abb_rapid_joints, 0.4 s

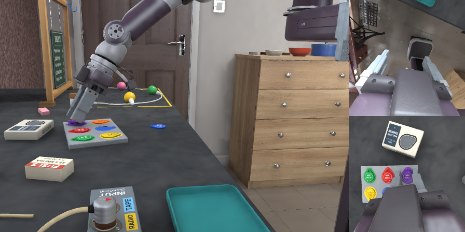R joints 2 91 2 36 25 23 -37, 722 -178 34, 50 14 -85, 26 -97 -1, 30. L joints 18 18 22 117 0 23 -18, 361 288 203, 0 0 -100, 0 -100 0, 94. Torso joints 788. Camera 704 541 207, -30 -92 -24, -95 31 2
T_ROB_R: MoveAbsJ [2.2,90.7,1.9,36.1,24.5,22.9,-37.4], vmax, fine, tool0;
T_ROB_R: g_MoveTo 30.4;
T_ROB_L: MoveAbsJ [18.3,17.7,22.2,116.9,0.1,23.2,-18.4], vmax, fine, tool0;
T_ROB_L: g_MoveTo 94.0;
Set_torso [788.2];

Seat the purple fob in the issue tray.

T_ROB_R: MoveAbsJ [2.1,91.8,1.3,35.2,23.5,23.1,-36.8], vmax, fine, tool0;
T_ROB_R: g_MoveTo 45.4;
